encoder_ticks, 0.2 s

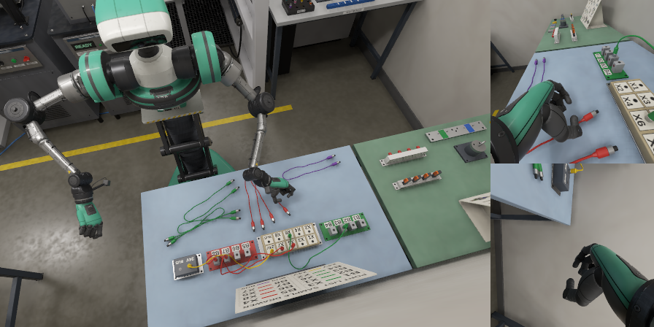R joints 43 82 -66 115 13 -39 19, 502 -398 1007, 44 -58 -68, 80 60 1, 14, tips 17 27 107, 17 67 108, 7 43 75, -10 40 66, -22 39 59. L joints 26 41 -38 87 0 -91 140, 521 405 901, 49 12 -87, 23 -97 -1, 15, tips 17 -25 106, 17 -67 107, 6 -44 73, -10 -40 65, -21 -39 59. Torso joints 382. Base. Camera 887 168 2021, -46 9 -88, 24 97 -3
2533,2982,1298,3358,2191,1599,2269,14,17,27,107,17,67,108,7,43,75,-10,40,66,-22,39,59,2344,2513,1614,3036,2054,1013,3641,15,17,-25,106,17,-67,107,6,-44,73,-10,-40,65,-21,-39,59,382,0,0,2048

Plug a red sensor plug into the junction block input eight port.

2533,2982,1298,3358,2191,1599,2269,14,17,26,107,17,67,108,7,43,74,-10,40,66,-21,39,59,2344,2513,1614,3035,2053,1014,3642,17,17,-24,106,17,-69,108,6,-44,75,-10,-40,67,-21,-39,59,382,0,0,2048
